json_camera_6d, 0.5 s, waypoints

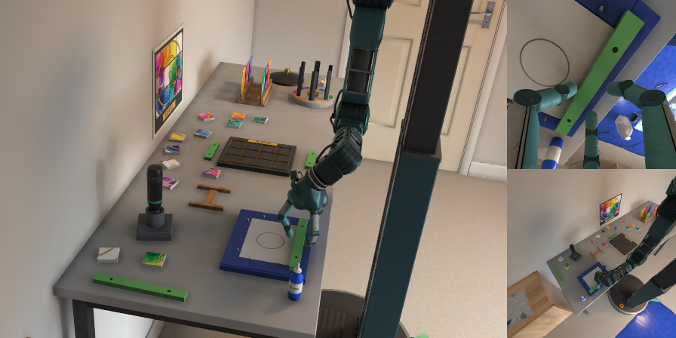R 125 165 1522, -8 87 48, 98 15 -12, 46, tips 0 -31 152, 28 16 153, -27 16 152. Base. Camera 916, 8 -88 -48
{"arm": {"position": [0.125, 0.165, 1.522], "rotation": [0.177, -0.459, 0.870, 0.981, 0.155, -0.117], "gripper": 0.046, "thumb": [0.000, -0.031, 0.152], "index": [0.028, 0.016, 0.153], "middle": [-0.027, 0.016, 0.152]}, "base": [0.000, 0.000, 0.000]}

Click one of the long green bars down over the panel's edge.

{"arm": {"position": [0.104, 0.162, 1.524], "rotation": [0.177, -0.460, 0.870, 0.981, 0.155, -0.118], "gripper": 0.047, "thumb": [0.000, -0.032, 0.152], "index": [0.028, 0.016, 0.153], "middle": [-0.027, 0.015, 0.152]}, "base": [0.001, 0.000, 0.000]}
